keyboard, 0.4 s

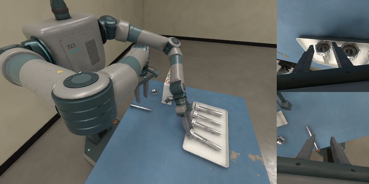R -2 487 483, 1 100 0, -74 0 -67, 47. L 266 655 371, 28 78 -57, 51 38 77, 56. Base. Camera 690, -3 68 74, 100 4 0

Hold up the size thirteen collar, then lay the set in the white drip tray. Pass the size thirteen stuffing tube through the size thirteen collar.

R> a12 f16 w15 q4 L> a10 r27 w18 k1 q1 j3
